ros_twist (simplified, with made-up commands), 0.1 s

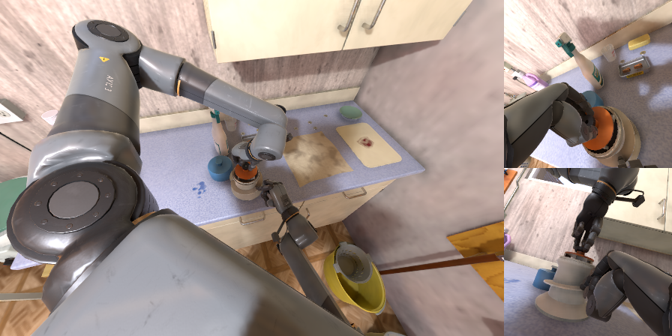R 409 169 61, 21 81 -55, 52 38 76, 0, tips 24 44 81, 24 50 125, 6 44 75, -13 40 67. L 426 238 154, -1 0 -100, -25 -97 1, 20, tips 17 -28 123, 25 -63 124, 6 -67 124, -13 -41 57. Base. Head 30 54. Camera 112 36 644, 51 29 -81, 50 -87 0

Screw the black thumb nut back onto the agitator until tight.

right_twist: {linear: {x: 0.000, y: 0.000, z: 0.000}, angular: {x: 0.00, y: 0.00, z: 0.00}}
right_gripper: {position: 0.000}
right_thumb: {thumb_x: 0.000, thumb_y: 0.000, thumb_z: 0.000}
right_index: {index_x: 0.000, index_y: 0.000, index_z: 0.000}
right_middle: {middle_x: 0.000, middle_y: 0.000, middle_z: 0.000}
right_ring: {ring_x: 0.000, ring_y: 0.000, ring_z: 0.000}
left_twist: {linear: {x: 0.001, y: -0.004, z: -0.001}, angular: {x: 0.03, y: 0.00, z: -0.99}}
left_gripper: {position: 0.005}
left_thumb: {thumb_x: 0.000, thumb_y: 0.000, thumb_z: 0.000}
left_index: {index_x: 0.000, index_y: -0.012, index_z: 0.007}
left_middle: {middle_x: 0.000, middle_y: 0.000, middle_z: 0.000}
left_ring: {ring_x: 0.000, ring_y: 0.000, ring_z: 0.000}
cmd_vel: {linear: {x: 0.000, y: 0.000}, angular: {z: 0.00}}
head: {pan: 0.00, tilt: 0.00}
